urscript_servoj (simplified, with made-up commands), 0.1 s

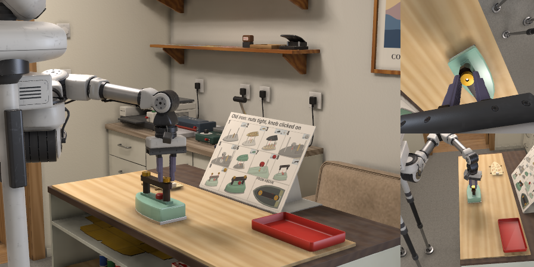R joints -65 107 87 125 74 83 -132, 627 6 140, -1 0 -100, -96 30 0, 24. Torso joints 652. Base. Camera -355 -1483 580, 59 79 -17, 80 -60 0
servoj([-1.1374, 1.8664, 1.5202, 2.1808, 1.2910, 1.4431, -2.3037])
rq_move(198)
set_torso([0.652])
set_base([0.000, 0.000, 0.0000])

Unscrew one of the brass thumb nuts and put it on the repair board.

servoj([-1.1419, 1.8756, 1.5173, 2.1802, 1.2821, 1.4394, -2.4117])
rq_move(218)
set_base([0.000, 0.000, 0.0002])
